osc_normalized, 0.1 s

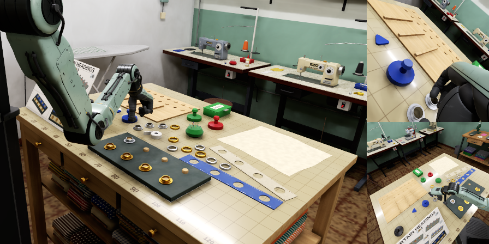R 94 660 48, 0 -2 -100, 19 98 -1, 27, tips 22 24 129, 22 88 130, 8 53 89, -13 48 79. Base. Camera 540 -622 595, -18 91 -37, 97 22 7

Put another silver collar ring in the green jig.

[0.000, 0.007, -0.006, -0.001, -0.001, 0.004, 0.53, 0.000, 0.000, 0.000, 0.000, 0.000, 0.000, 0.000, 0.000, 0.000, 0.000, 0.000, 0.000, 0.000, 0.000, 0.000]
